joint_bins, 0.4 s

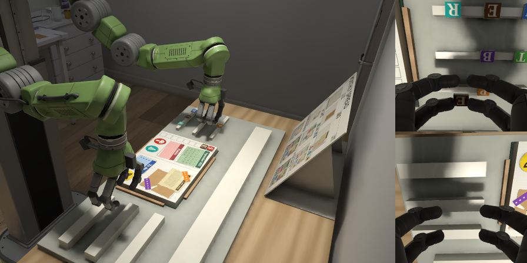R joints 6 5 47 57 127 139 30, 549 -246 103, 0 0 -100, -1 100 0, 47, tips 18 -31 131, 18 32 131, -18 32 130, -18 -31 131. L joints 5 15 26 63 132 132 37, 568 242 61, 0 1 -100, 0 100 1, 7, tips 19 14 129, 18 -9 128, -18 -16 131, -18 16 131. Torso joints 750. Base. Camera 946 -702 657, -35 77 -53, 90 43 5

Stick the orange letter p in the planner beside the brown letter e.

128 128 128 128 128 128 128 96 128 128 128 128 128 128 128 128 128 128 128 128 93 126 124 134 127 130 162 23 128 128 129 128 126 129 128 126 129 128 129 129 128 128 128 128
